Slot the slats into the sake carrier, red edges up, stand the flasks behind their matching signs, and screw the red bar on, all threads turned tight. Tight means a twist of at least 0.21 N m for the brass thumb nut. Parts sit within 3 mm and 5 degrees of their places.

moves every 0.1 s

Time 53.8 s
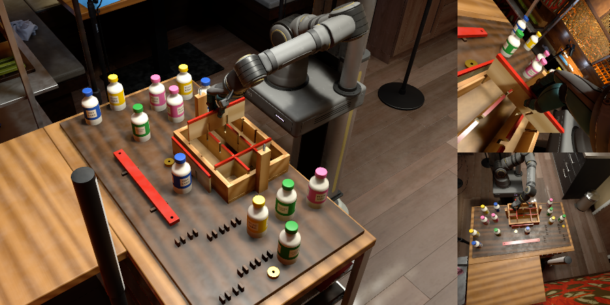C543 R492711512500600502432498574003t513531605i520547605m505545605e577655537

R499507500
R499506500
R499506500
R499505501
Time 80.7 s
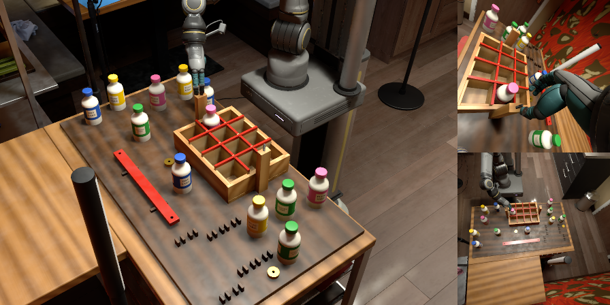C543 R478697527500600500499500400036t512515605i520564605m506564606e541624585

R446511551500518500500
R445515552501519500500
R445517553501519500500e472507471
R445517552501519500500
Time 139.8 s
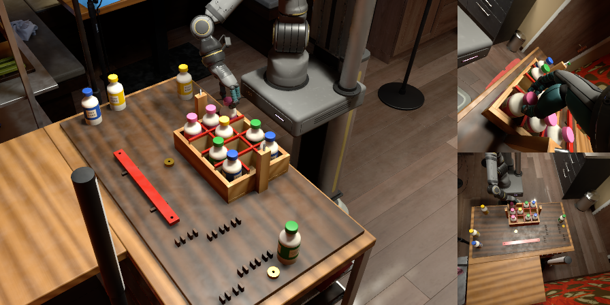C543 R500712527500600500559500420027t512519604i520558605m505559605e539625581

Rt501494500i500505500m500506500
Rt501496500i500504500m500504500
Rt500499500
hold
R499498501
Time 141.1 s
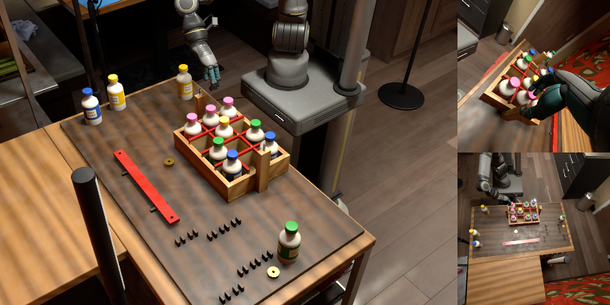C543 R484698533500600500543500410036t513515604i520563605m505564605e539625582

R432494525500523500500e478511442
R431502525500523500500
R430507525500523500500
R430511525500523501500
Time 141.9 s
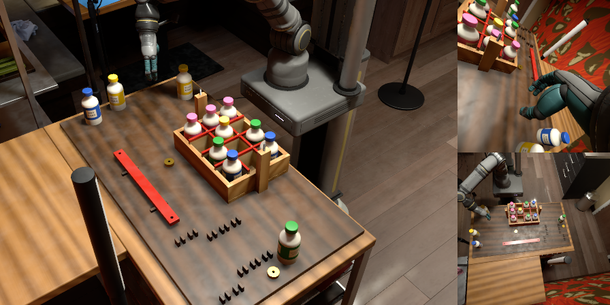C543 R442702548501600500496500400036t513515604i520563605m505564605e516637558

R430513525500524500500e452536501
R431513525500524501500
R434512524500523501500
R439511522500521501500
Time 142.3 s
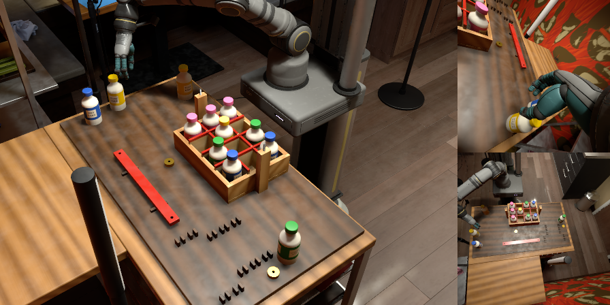C543 R422706555501600500472500404036t513515604i520563605m505564605e502648559

R452511517500516501500
R466511512500512501500
R481508506
hold
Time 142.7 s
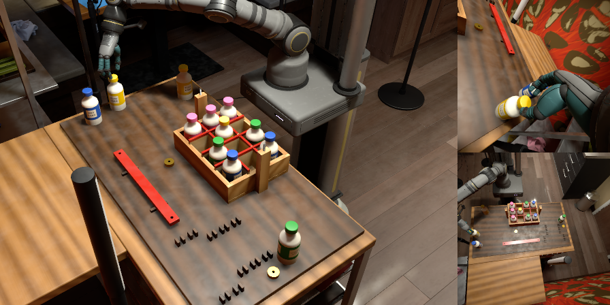C543 R412709559501600500461501408036t513515604i520563605m505564605e494656564

R496501501
hold
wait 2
R500505500
R500510500t500503500i500497500m500497500
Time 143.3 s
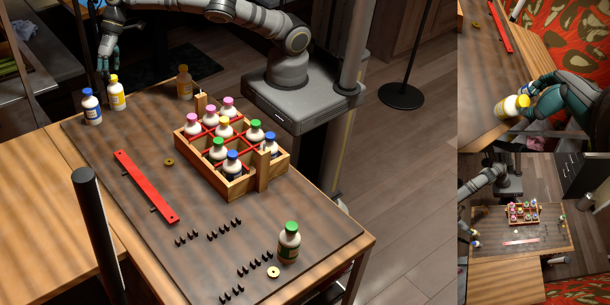C543 R410709559500600500460500408036t513515604i520563605m505564605e493656564

R500515500t500506500i500495500m500495500
R500516500i500495500
R500512500t500505500i500494500m500495500
R500507500t500504500i500494500m500495500
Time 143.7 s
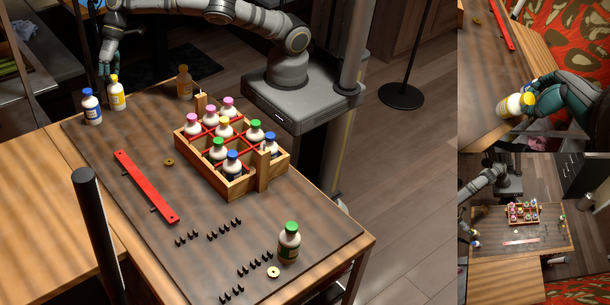C543 R410714559500600500460500408025t513520605i520558606m505558605e493657564

Rt500499500i500499500m500495500
Rt500505499i499497499m500498499
Rt501517495i499492497m500494497
Rt503527491i498486496m499490496
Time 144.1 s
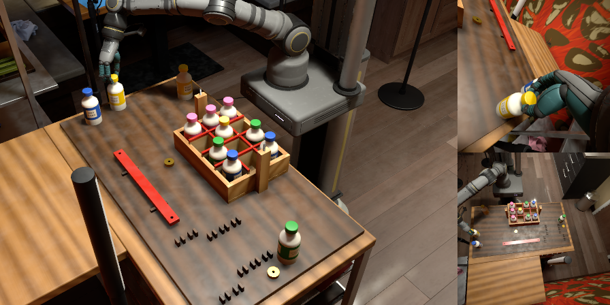C543 R411714559500600500460500408022t513521604i520556605m505556605e493657563

Rt503526491m499490496
Rt502520494i498489497m500492497
Rt502522492i498487496m500491497
Rt503525490i498486495m500490496
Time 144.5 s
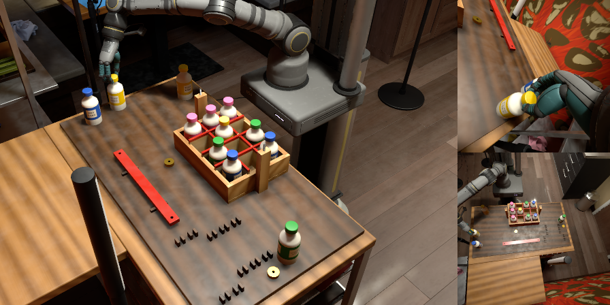C543 R410714559500600500460500408021t513522604i520556605m505555605e493657564

R500499499t502522493i498488497m500492497
R500492499t503522492i498487496m500491496
R500483499t503524492m500490496
R502471499500499500500t503520493i498489496m500492497e504494500
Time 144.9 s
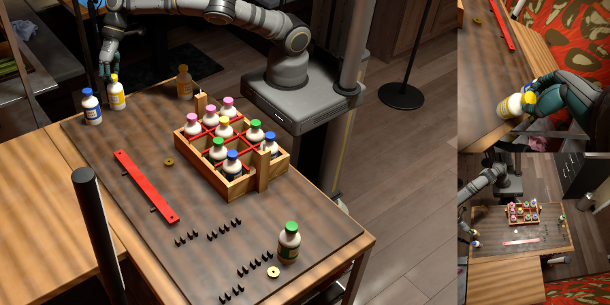C543 R410713559500600500460500408021t512522604i521556606m505555605e493657564

R508462497500498500500t503522492i498487496m499491496
R522459490500493500500t503521493i498488496m499492497
R538460482500488500500t503524491i498487496m500490496
R552461476500484500500t503526490i497485495m500489496
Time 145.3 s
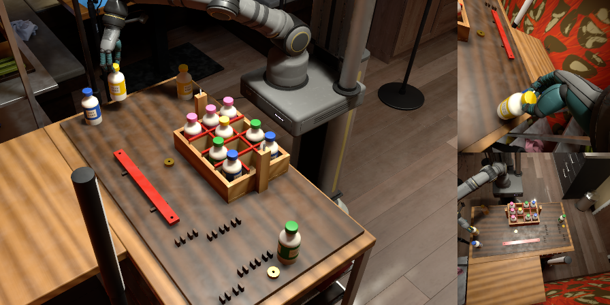C543 R415702557500600500465500406021t513522604i521556605m505555605e497652562

R561463472500482500500t504528489m500488495
R564464471499480499500e549462490
R566464470499480499500i498484495e550465495
R566464470500479499500e551468501
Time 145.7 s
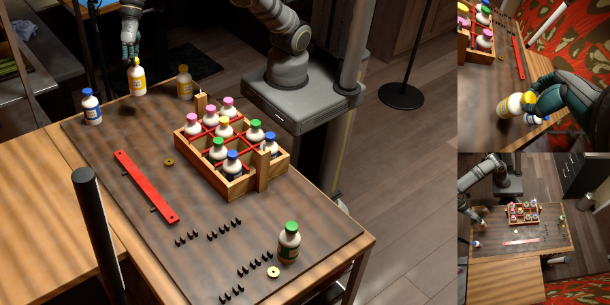C543 R433691548499600500483500401020t513523604i520556605m505555605e511640559

R566464470500480499500e552469508
R566464470500479499500
R566464471500480499500
R566464470500479499500
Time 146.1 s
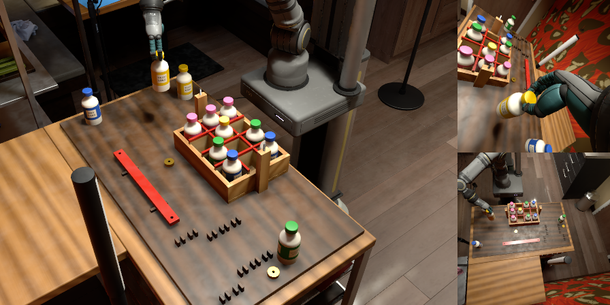C543 R453680539500600500504500400020t513523604i521556606m505555605e527631562

R566466470500479499500
R567472470500479499500
R568480470500479499500
R569493469500478500500
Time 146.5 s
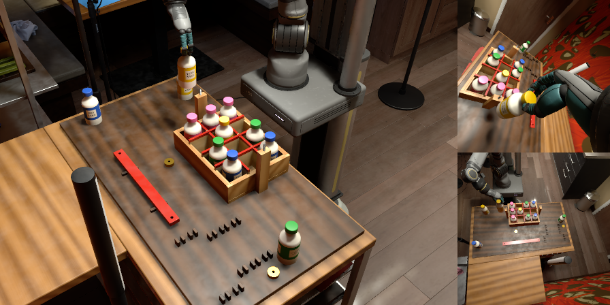C543 R473671530500600500525500403020t513523604i521556606m505555605e538625579

R569505468500478500500
R568518468500479500500
R566527470500480500500
R560538473500481500500
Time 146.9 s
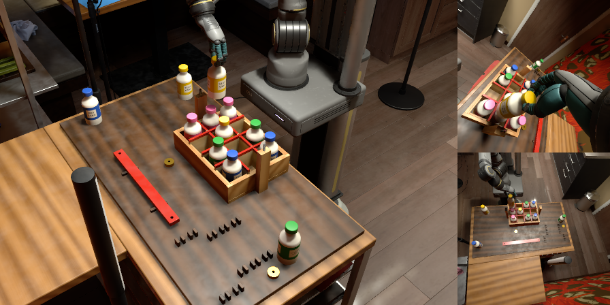C543 R491674522500600500543500410020t513523604i521556606m505555605e539625592

R552545477499484499500
R537546484500488499500
R523540490
R510527496
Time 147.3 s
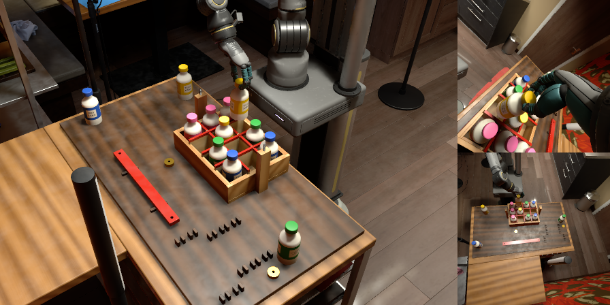C543 R508688515500600500558500419020t513523604i521556606m505555605e539625592

hold
hold
hold
hold
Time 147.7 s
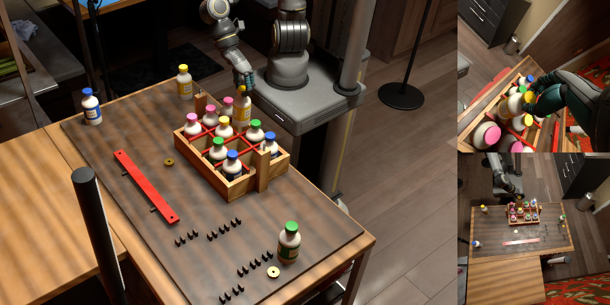C543 R509692514500600500559500419020t513523604i521556606m505555605e539625591

hold
R500502500
R501506500e497501502
R501515500
R501523500
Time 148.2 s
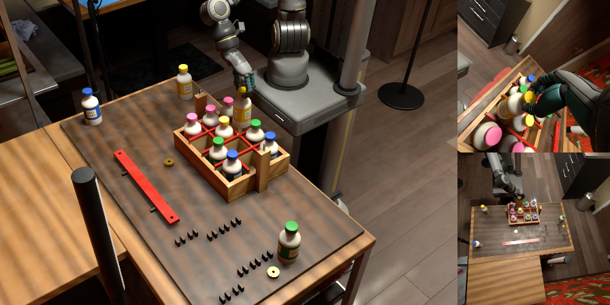C543 R509693514500600500559500419020t513523604i521556606m505555605e539625591

R500531500
R500535500
R499535500
R499531500
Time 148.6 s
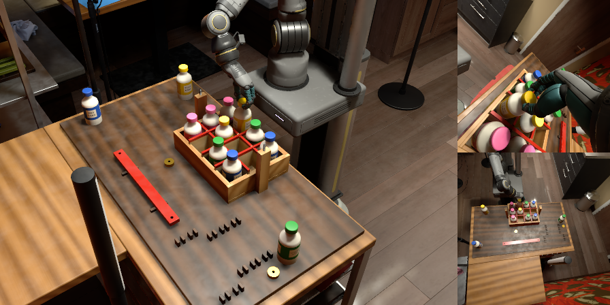C543 R509702514500600500559500419020t513523604i521556606m505555605e539625586

R499524500
R499517501
R499511500
R499507500t503521493i498488496m500492497
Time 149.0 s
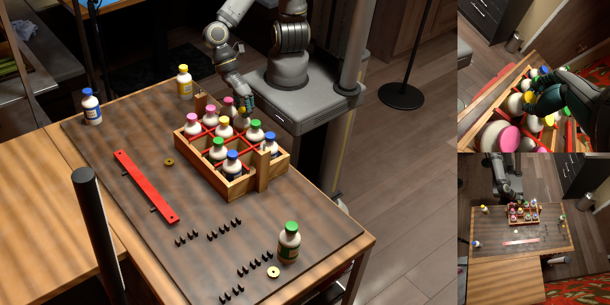C543 R509710514500600500559500419020t513523604i521556606m505555605e539625581

R499504500t501507498i499496499m500497499
R499503501t500499500i500501500m500501500
Rt500499500i500501500m500501500
Rt500499500i500502500m500502500
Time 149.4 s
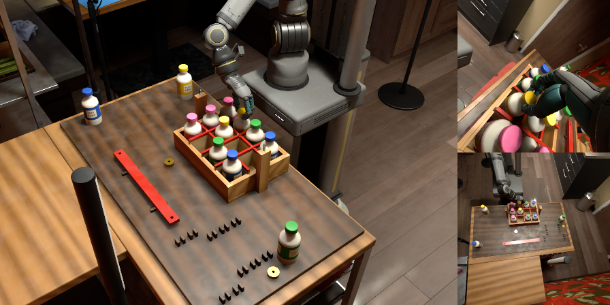C543 R509711514500600500559500419024t512520604i521557606m505556605e540625580

R500501500t500499500i500502500m500502500
Rt500495500i500506500m500506500
Rt500493500m500508500
Rt500496500m500505500
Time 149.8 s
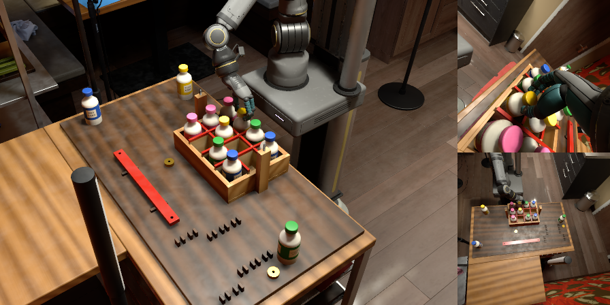C543 R509712514500600500559500419034t512516604i521562606m505562605e540625579

Ri499501500
hold
R499498500m500499500
R499490501
R498482502
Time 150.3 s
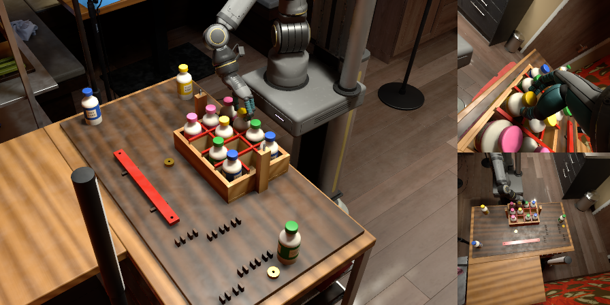C543 R509711514500600501559500419036t512515604i520564606m505564605e540625580

R492478510499503500500
R484480520499507500500
R473486534500513500500
R464492546500517500500
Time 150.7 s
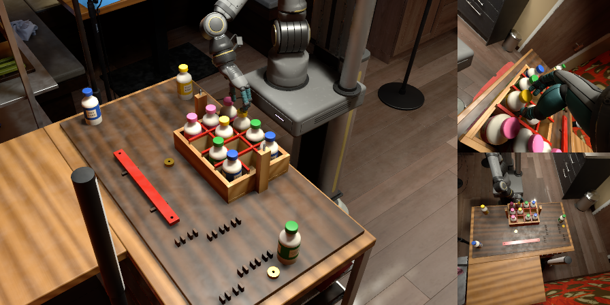C543 R506705519500600500554500416036t512515604i520564606m505563605e538625589

R458497555500520500500
R456500559500522500500e505506533
R455502560500523500500
R454503560501523500500
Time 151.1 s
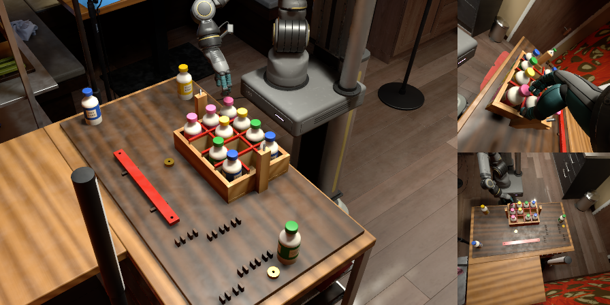C543 R493705535500600499535499406036t512515604i520563606m505563605e540627599

R454504560501523500500
R454504560501522500500
R454505560501522501500
R454505560501522500500e492499494
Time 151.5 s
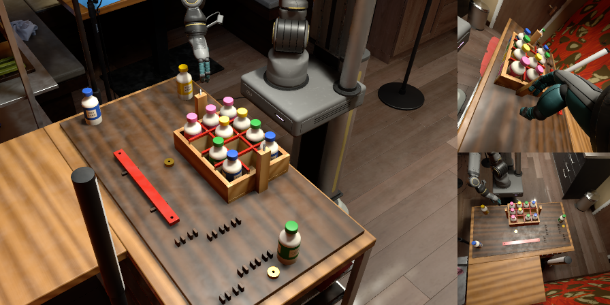C543 R481706551500600499515499401036t512515604i520563606m505563605e540627601

R456504558501522501500e488501500
R459504554501520500500e486504509
R468506542501516501500
R477508529501511500500
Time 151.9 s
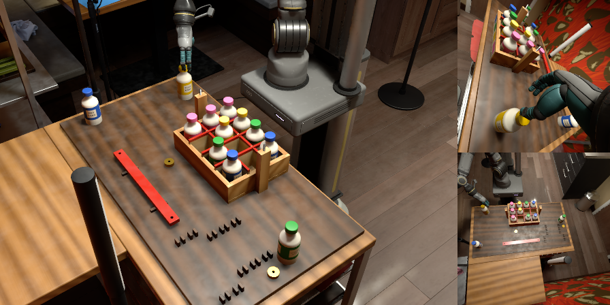C543 R467707570500600499491499400036t512515604i520563606m505563605e537628602

R487507516
hold
hold
hold
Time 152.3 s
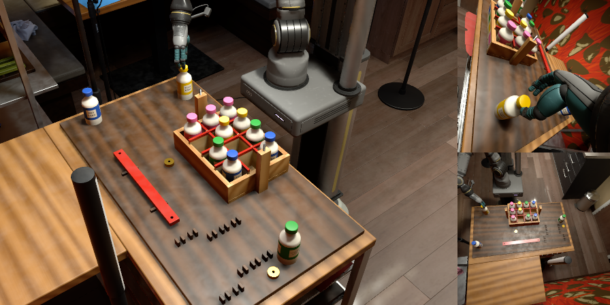C543 R464709574500600500485500401036t512515604i520563606m505563605e535629605

hold
hold
hold
R500500499
hold
hold
R500500499
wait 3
R499506500
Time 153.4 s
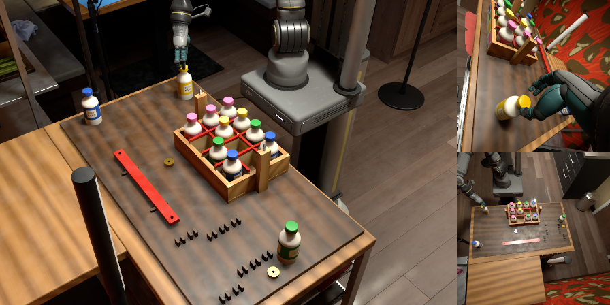C543 R464709574500600500485500401036t512515604i520563606m505563605e535629605

R498511500t500503500i500496499m500498500
R498516500t500505500i500494499m500495500
R499516499
R500512499t500504500i500496500m500496500
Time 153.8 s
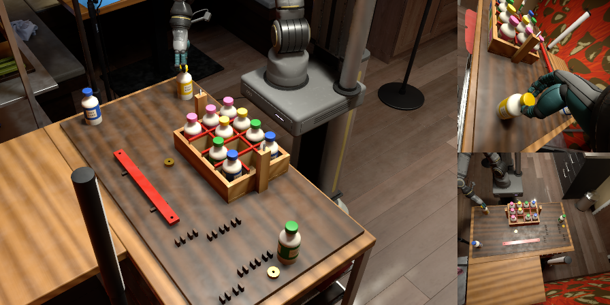C543 R463713574500600500485500401027t512519604i520558605m505559605e533630607

R500507499t500504500i500497500m500496500
Rt500499500i500497500m500496500
Ri500496500m500496500
Rt501507499i500499500m500499500
Rt502520495i499495499m500495498
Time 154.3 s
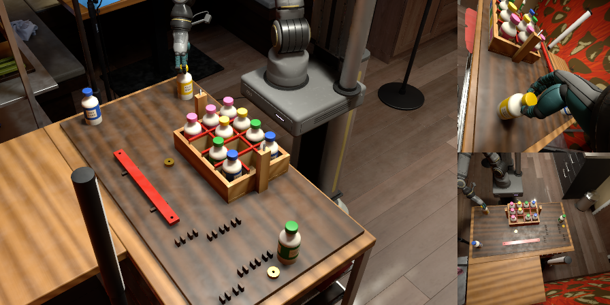C543 R464715574500600500485500401024t512518605i520555605m505555605e532631608

Rt503529490i498490496m499490495
Rt503529489i498487496m499487494
Rt503528489i498485495m499485494
hold
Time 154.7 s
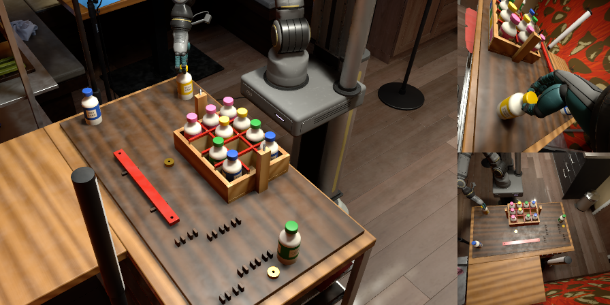C543 R464714574500600500485500401021t513522604i520556605m504556605e532631608

R499499500t502528489m500486494
R499492500
R499483499
R500469497500501500500e513489478
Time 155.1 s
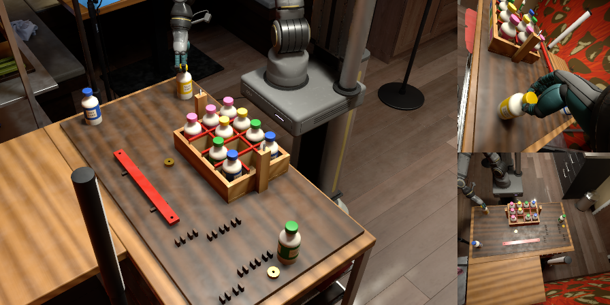C543 R463713574500600500485500401021t513522604i520555605m504555605e533630607

R501460492499502501500e517486466
R504458483500504500500e521485459
R507461473499505500500e522490473
R509465465500506499500e523496494
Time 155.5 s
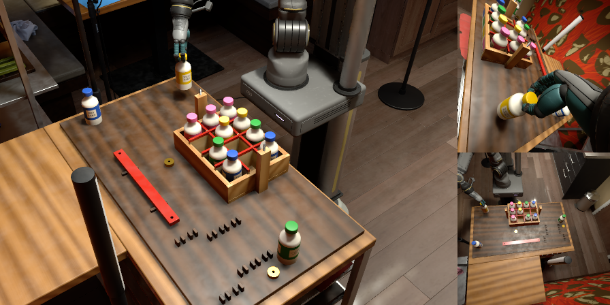C543 R464701570499600500482500402021t513522604i520555605m504555605e539626597

R511462456500508499500
R513456449500510500500
R514451443500511500500
R516449440499511501500
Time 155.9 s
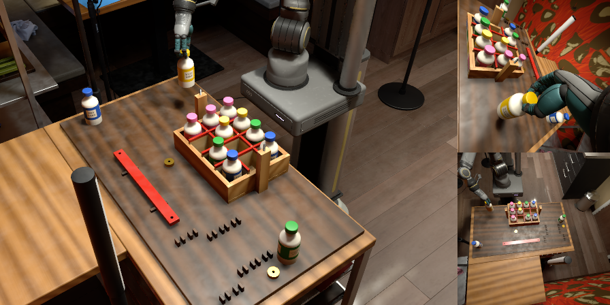C543 R468689556500600501473501404021t513522604i520555605m504555605e546626600

R516450439499511500500
R516452437499512500500
R517460434499513500500
R518471430499514500500
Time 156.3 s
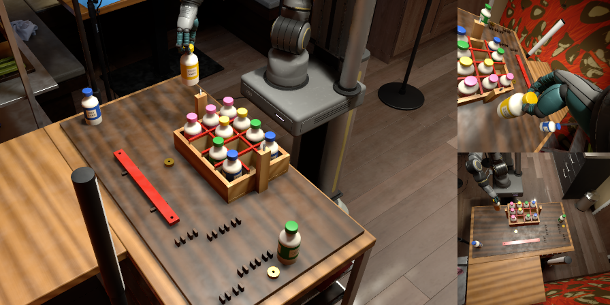C543 R473675538500600501461500408021t513522604i520555605m504555605e549626599

R519487427499514500500
R519503426499514500500
R519517427499514500500
R518527430499513500500
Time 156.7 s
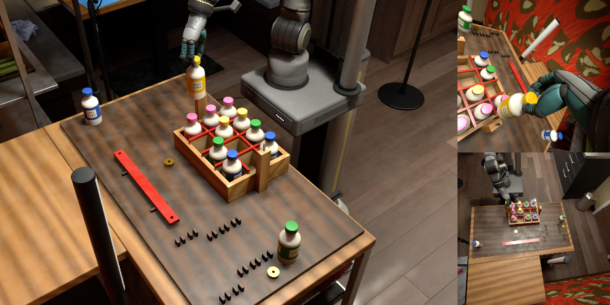C543 R479673516500600501448500414021t513522604i520555605m504555605e548625592

R516538437499512500500
R513545447499510500500
R509546463499507500500
R506541478t501528489
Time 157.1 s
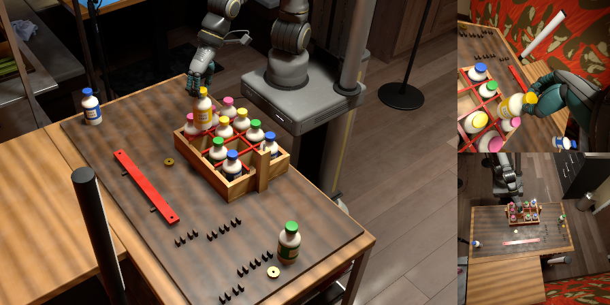C543 R483683500500600501440500420021t513522604i520555605m504555605e544624582

R503528490499502500500
R501516497
hold
hold
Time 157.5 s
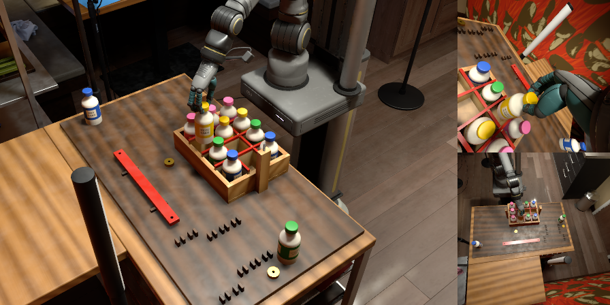C543 R484693496500600500438499422020t511522604i520555605m504556605e543624579

hold
R499499501
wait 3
R498498502
hold
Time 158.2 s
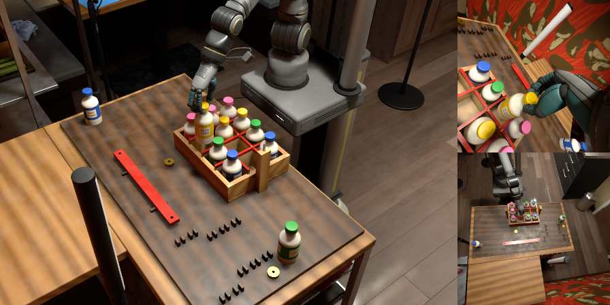C543 R484693496500600500438499422020t511522604i520555605m504556605e543624579

hold
R499499501
hold
Rt504528489
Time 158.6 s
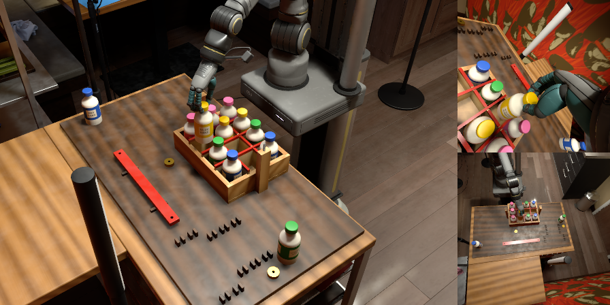C543 R484692496500600500438499422020t511522604i520555605m504556605e543624579

hold
R500501500
R501503499
R501510499
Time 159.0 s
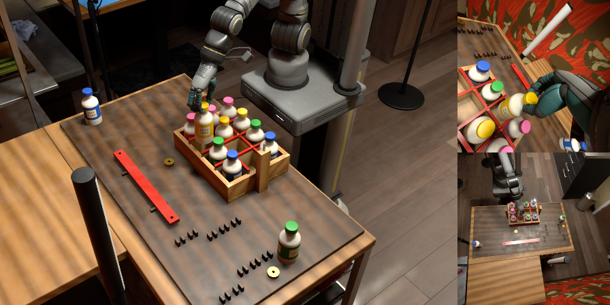C543 R484693496500600500438499422020t511522604i520555605m504556605e543624579

R501519499
R500528500
R500534500
R499536500
